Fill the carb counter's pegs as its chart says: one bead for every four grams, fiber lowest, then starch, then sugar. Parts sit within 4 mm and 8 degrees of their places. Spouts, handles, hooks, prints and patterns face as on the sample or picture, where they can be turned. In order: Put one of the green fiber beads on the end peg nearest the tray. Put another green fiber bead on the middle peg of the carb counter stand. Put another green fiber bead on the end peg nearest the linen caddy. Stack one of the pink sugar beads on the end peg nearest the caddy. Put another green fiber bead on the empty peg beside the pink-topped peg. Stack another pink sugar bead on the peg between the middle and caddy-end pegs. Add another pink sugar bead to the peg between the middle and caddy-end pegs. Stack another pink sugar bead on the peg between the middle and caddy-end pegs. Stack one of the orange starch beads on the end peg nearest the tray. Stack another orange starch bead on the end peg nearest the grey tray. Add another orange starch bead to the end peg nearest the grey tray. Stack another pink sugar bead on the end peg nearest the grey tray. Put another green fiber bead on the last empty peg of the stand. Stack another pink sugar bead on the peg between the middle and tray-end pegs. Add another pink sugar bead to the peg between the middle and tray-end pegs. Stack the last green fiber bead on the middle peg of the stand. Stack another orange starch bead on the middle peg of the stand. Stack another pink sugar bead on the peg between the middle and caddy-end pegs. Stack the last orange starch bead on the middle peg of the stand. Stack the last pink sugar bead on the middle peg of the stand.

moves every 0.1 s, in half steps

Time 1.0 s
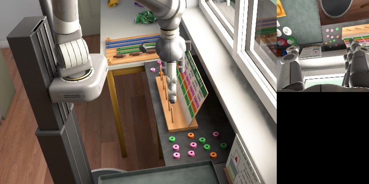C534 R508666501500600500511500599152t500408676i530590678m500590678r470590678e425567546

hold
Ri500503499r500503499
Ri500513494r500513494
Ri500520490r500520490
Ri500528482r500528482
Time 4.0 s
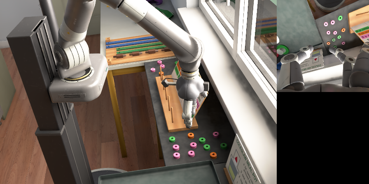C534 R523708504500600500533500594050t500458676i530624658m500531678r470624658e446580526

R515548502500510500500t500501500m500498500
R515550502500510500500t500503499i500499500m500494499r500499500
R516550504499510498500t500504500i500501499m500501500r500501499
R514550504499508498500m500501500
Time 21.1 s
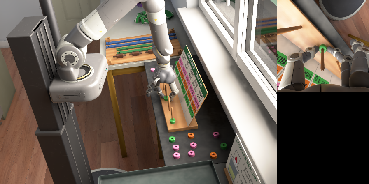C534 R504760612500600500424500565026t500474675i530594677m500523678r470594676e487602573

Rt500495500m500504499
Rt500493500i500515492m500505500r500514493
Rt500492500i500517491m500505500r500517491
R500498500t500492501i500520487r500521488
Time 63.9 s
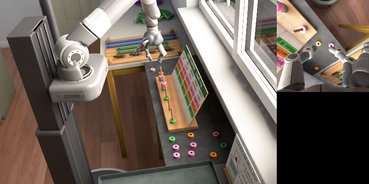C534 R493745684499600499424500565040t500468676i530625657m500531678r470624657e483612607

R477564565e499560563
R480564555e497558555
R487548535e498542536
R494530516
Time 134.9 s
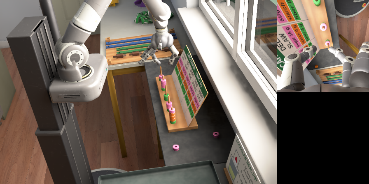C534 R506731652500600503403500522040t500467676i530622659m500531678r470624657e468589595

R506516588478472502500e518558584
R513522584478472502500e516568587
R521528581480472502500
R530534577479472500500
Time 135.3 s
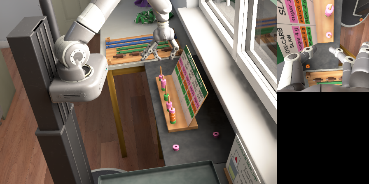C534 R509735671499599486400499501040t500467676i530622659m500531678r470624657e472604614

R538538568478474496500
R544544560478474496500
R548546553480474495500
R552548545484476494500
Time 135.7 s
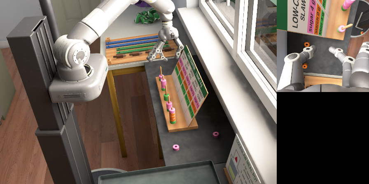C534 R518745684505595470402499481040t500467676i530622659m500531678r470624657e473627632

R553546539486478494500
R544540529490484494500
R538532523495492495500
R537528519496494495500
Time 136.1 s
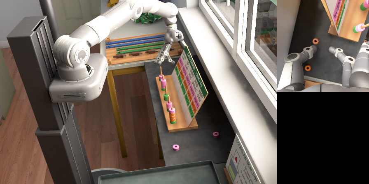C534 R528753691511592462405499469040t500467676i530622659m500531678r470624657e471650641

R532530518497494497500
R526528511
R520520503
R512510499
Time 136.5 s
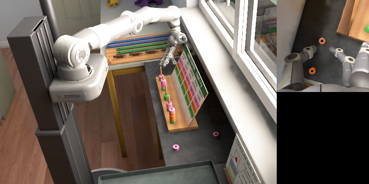C534 R533759693513591461406499467040t500467676i530622659m500531678r470624657e468670643

hold
hold
hold
hold
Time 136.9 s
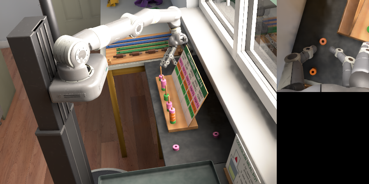C534 R534760693513591462406500467040t500467676i530622659m500531678r470624657e468672643

R506510490
R507520479
R509524474
R508518477t500504500i500502498m500495500
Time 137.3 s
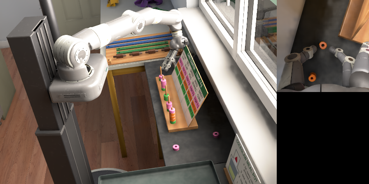C534 R535764689513591461406500467040t500467676i530622659m500531678r470624657e470668641

R506514484t500510500m500494500
R504508491t500510500
R502506493t500505500m500494500
Rt500501500m500498500
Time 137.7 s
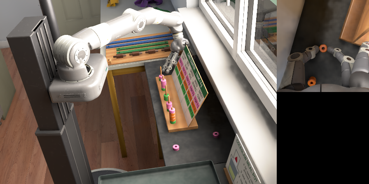C534 R536765687513591462406500467025t500475676i530621660m500524679r470624657e472665640

Rt500502499i500502498m500494498r500498501
Rt500506498i500498502m500490496r500493506
Ri500494505m500491497r500493506
Ri500492506r500492506
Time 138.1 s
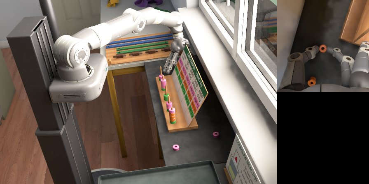C534 R536765687514591462406500467023t500476675i530618663m500522677r470619662e472665640

R498500499t500505499i500491507r500492506
R494490502i500493505r500492506
R489478505i500494504m500494499r500492505
R474456503t500503499i500499501m500497499r500492505
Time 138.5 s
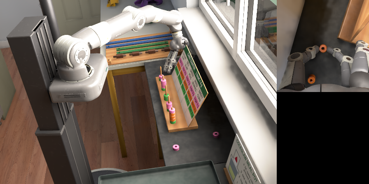C534 R534762688513591462406500467023t500476675i530609670m500523678r470609669e472662640

R455440496t500502499i500501499r500496502
R442430485500504500500i500503498
R433430475500510500500i500503497m500495499r500501499
R436430464498518501500t500503499i500501499r500501500
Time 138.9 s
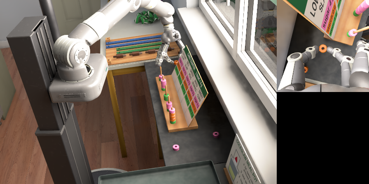C534 R521748684512591461404501471024t500476675i530611668m500523678r470607670e470637638

R439434453498526501500t500504499i500499501m500494498r500499501
R449442438499532502500t500505499i500494504m500493498r500496503
R462448424499534502500m500492498r500494503
R477458413499534502500i500497502r500494503
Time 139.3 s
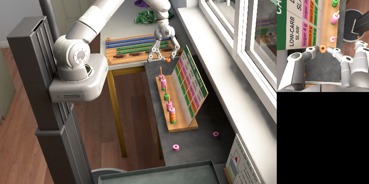C534 R511735670503591460400501494023t500476675i530606671m500522678r470603673e468616630

R487468404499536502500t500506499i500496502r500495502
R492480398499536502500i500496502r500494503
R491486396499534502500
R492494398498534501500t500505498i500496502m500491497r500496502
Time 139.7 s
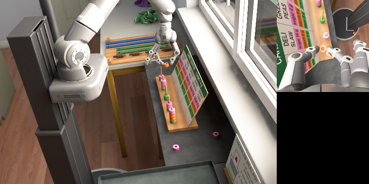C534 R508731648492591460402500519023t500477676i530602673m500523678r470597676e470604617

R492498398498534501500i500496502
R491504396499530502500t500504498i500496502m500493497
R492508398501526502500m500494498r500501499
R492508405500518500500t500502499i500502499m500496499r500506497
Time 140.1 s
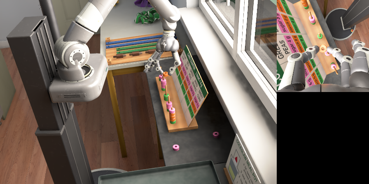C534 R506733626484591463408500540023t500477675i530599675m500523678r470596676e471596605

R492508413498510501500i500506496r500509495
R493508438i500508495r500510495
R496506464500502500500i500508495r500508495
R498502484
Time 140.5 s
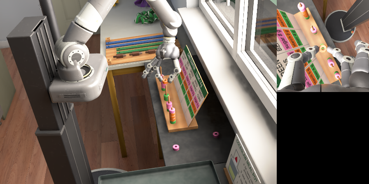C534 R505734614483591463410500543024t500476675i530607670m500523678r470606670e471593599

R498500494i500504498r500504498
R499500498
hold
hold
R500508500
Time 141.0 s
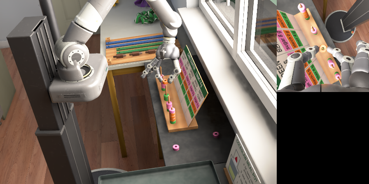C534 R505734613483591463410500543024t500476675i530610668m500523678r470610669e471593599

R502518501
R502522501
R500524500
R500530500
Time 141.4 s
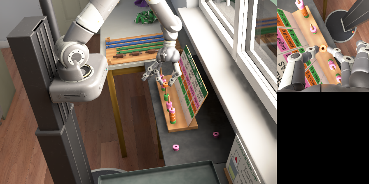C534 R505739613482591463410500543024t500476675i530610668m500523678r470610669e474596600

R500538500
R500546500
R500548500m500497499r500501499
R499538498t500501500m500499500r500501500
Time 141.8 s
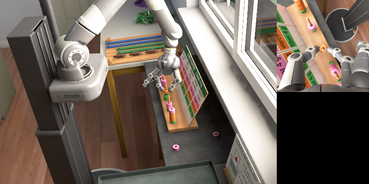C534 R505749614482591463410500543024t500476675i530610668m500523678r470610668e478602603

R499526498t500499500m500501500r500500501e506516513
R500512500t500497500m500502500r500499501
Rt500496500m500503500r500499500
R500500500t500495500m500504500r500499500
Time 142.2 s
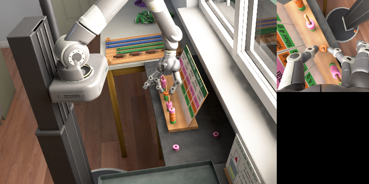C534 R505752613482591463410500543029t500473676i530610668m500526678r470606671e479604605

Rt500494500i500507495m500506500r500509493
Rt500495500i500511492r500511492
Ri500512491r500513491
R499498498t500498500i500509493
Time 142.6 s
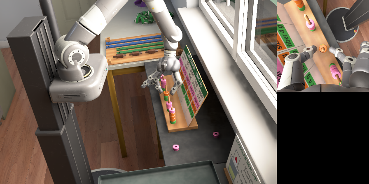C534 R505752613483591463410500543039t500468676i530620661m500531678r470613667e479604605

R498486494r500514488
R497472488i500503497r500510491
R492452471r500508493
R486436450r500503497
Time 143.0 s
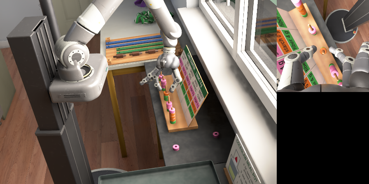C534 R504744609483591463410500543040t500468676i530621660m500531678r470620661e476599601

R486430429504498499500i500504496r500503497
R491436415510498497500i500505496r500505496
R506452405517496493500r500503497
R524468400524494489500
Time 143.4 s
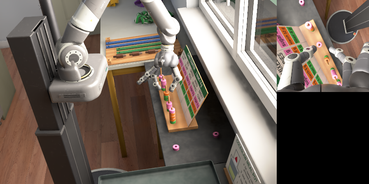C534 R504732590488595472408500540040t500468676i530625657m500531678r470620661e466584586

R535484403526494489500i500501499r500505496e473466418
R541494409524494491500r500503497e486482427
R542500420524494491500r500506494e498492426
R542504428523496492500e503500422
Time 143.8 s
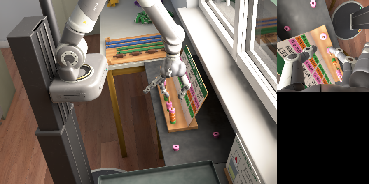C534 R513731572496599491407499536040t500468676i530625656m500531678r470619662e463579568

R542506430523496492500r500505496e506508419
R541510432523496492500e507514415
R542512436521494492500e508518410
R541512439521494492500r500504496e506526405
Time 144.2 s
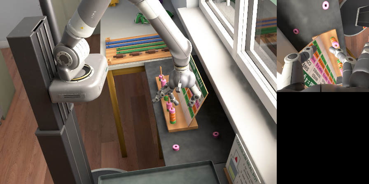C534 R522733557501600507405499532040t500468676i530625656m500531678r470622659e465582550

R537514446519496493500e502532398
R533516455517498493500r500503497e499540392
R531516462515496494500r500504496e494546390
R529516465515496494500r500503497e488554391
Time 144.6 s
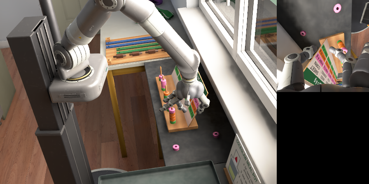C534 R530736548505598519404499529040t500468676i530625656m500531678r470622660e465591527

R533520464515498496500r500503497e488566391
R538532466515498496500e492584392
R546544470515496494500r500503497e495602393
R547558483513498494500e504614412
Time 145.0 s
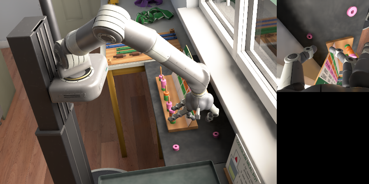C534 R539744541508595530404499527040t500468676i530625656m500531678r470620661e463609503

R546572500510500497500e517616437
R537566512r500503497e520596461
R522546512501500498500e516560483
R508524506r500503497e510524497
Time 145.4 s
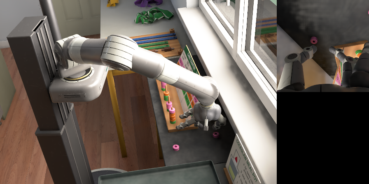C534 R545756543508594534404499527040t500468676i530625656m500531678r470618662e466629494

R503510503r500503497e505504503
Rr500506494e502500501
hold
hold
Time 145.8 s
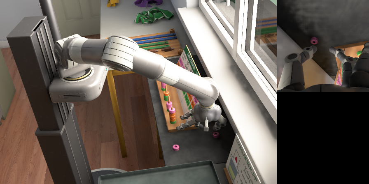C534 R546757543509594533404499527040t500468676i530625656m500531678r470618662e467630494

R498502501
R500514500
R500524500
R500526500
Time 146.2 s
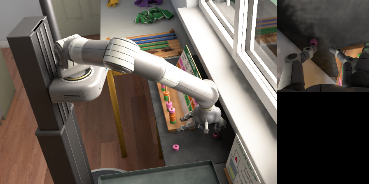C534 R546761543509594533404499527040t500468676i530625656m500531678r470619662e468632494

R498522501
R498512501
hold
hold
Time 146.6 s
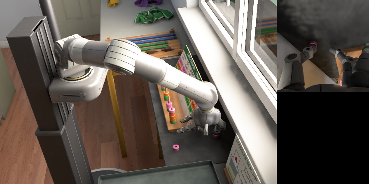C534 R546762543509594533404500527040t500468675i530625656m500531678r470619662e469633494

R495504495t500499501
R490504488
R481504478
R475504472t500499501
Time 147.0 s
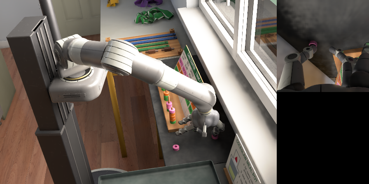C534 R543762540510594533404501527040t500467676i530625656m500531678r470619662e467633492

R470504467
R467506464
R469506465
R472506468e471508479
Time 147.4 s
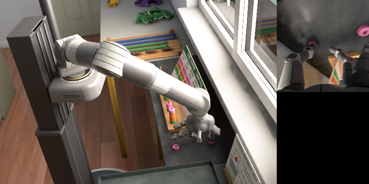C534 R537762533510594533404501527041t500467676i530625656m500531678r470619662e460632488

R479506477e476514480
R483502484e481512485
R490490493e488498493
R497478497e492486500
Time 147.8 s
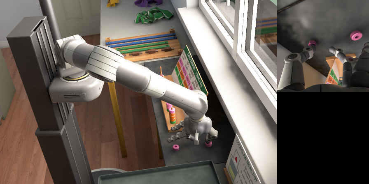C534 R534761530509594533404500527041t500467676i530625656m500531678r470619662e455633485

R500480500e497488503
R499492502e501496502
Rt500501499e502500501
hold
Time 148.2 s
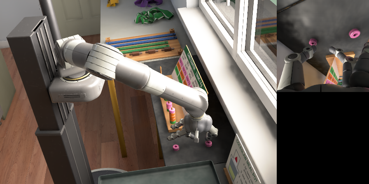C534 R534759530509594533404499527041t500467676i530625656m500531678r470619662e455631485

R500498500498500501500
R502488499494502502500
R506480500488506503500
R516482499479510508500
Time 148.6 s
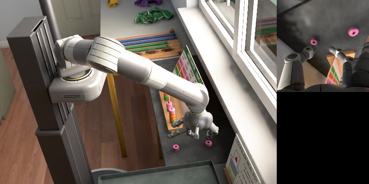C534 R535756529508596527405499530040t500468676i530625656m500531678r470619662e457627488

R525488499472514510500
R531498500470516511500
R531508500470516511500
R527512499476512509500
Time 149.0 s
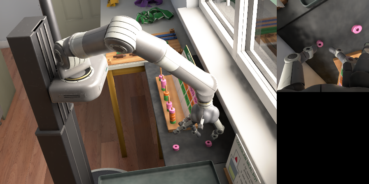C534 R542757529502600505409500541040t500468676i530625656m500531678r470619662e471619503

R520512498483508507500
R510508499
R504504499
R502502499498500501500
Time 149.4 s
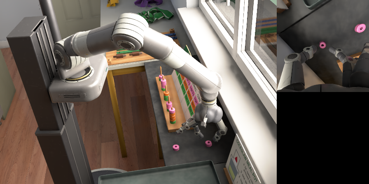C534 R544758528500600500410500543040t500468676i530625656m500531678r470619662e476619509

hold
hold
hold
R500512500
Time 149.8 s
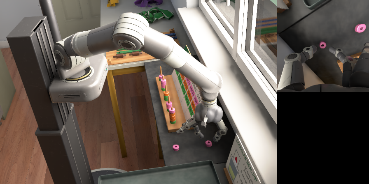C534 R544758528499600500410500543040t500468676i530625656m500531678r470619662e477619509

R501526502
R501530502
R500526500t500504500m500495499
R498520499t500507500m500493499
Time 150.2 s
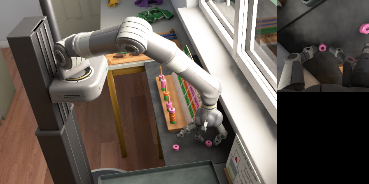C534 R544765529499600500410499543037t500469676i530625656m500529678r470619662e479623509

R500512500t500503500i500497502m500494499r500505496
Rt500502500i500499500m500498500r500506495
R500502500t500504500m500496500
hold
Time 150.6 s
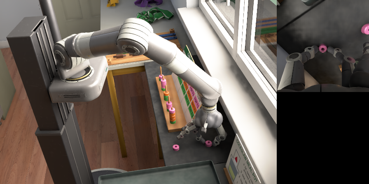C534 R544766529499600500410500543028t500473676i530624657m500524678r470624658e480624509

Rt500504500m500496500
Rt500501500i500501500m500499500
Rt500502499i500500501m500495498r500499501
R498498501t500505498i500495504m500492497r500494505
R498486501i500493506r500490508
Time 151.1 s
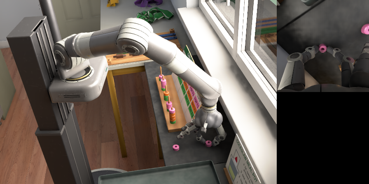C534 R544766529499600500410500543024t500475675i530624658m500522677r470623659e480624509

R497470503i500493506e486482494
R486444510t500505499i500492506m500493498r500492506
R474424520500502500500i500492506r500492505
R465410531500504500500i500492506r500492505
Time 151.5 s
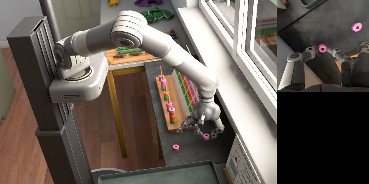C534 R541754531500600499410500544023t500475675i530614665m500522677r470612667e475615510

R458410537500506500500i500492505r500492505
R456420552501510502500i500492505r500492505
R455434567501510502500i500492505r500492505
R457450583501510502500i500492505r500492504
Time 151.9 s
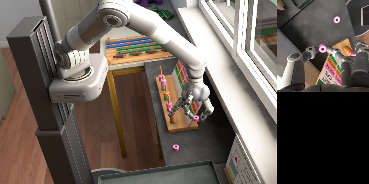C534 R531737542500600499413501549023t500475675i530605671m500522677r470603673e466598516

R460464593502510501500i500492504
R465476597502510501500i500495502
R468486600501510502500i500497501r500496501e509480545
R469494604501510502500i500497501e516488548
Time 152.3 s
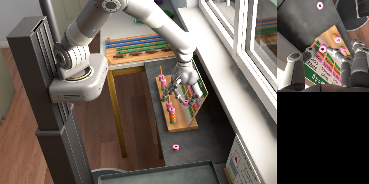C534 R523731563500600499417500556023t500475675i530598675m500522677r470597675e465591527

R470498606500510500500e521490550
R471498604500510500500
R471500604500510500500
R473504603502508501500
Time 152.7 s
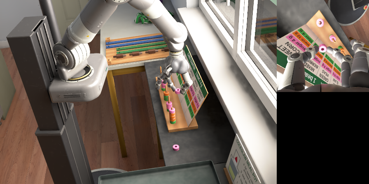C534 R517730586500600499422501563023t500475675i530596676m500522677r470594676e470589539

R473504603502506501500
R471504602
R469504604
R469506604500500500500
